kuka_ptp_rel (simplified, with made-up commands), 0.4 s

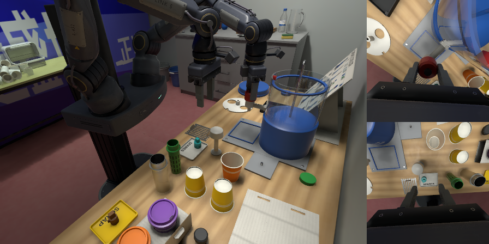R joints -2 30 17 97 -31 64 48, 466 -143 248, 0 0 -100, -25 -97 0, 50. L joints -5 60 26 63 -44 74 -118, 590 48 190, 1 0 -100, 39 -92 0, 43. Torso joints 500. Base. Camera 632 -691 543, -35 76 -55, 93 37 -7

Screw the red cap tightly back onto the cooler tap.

L: PTP_REL {A1 0.05, A2 -0.01, A3 0.13, A4 0.14, A5 -0.13, A6 0.08, A7 -1.29}
L: GRIP(57.6)
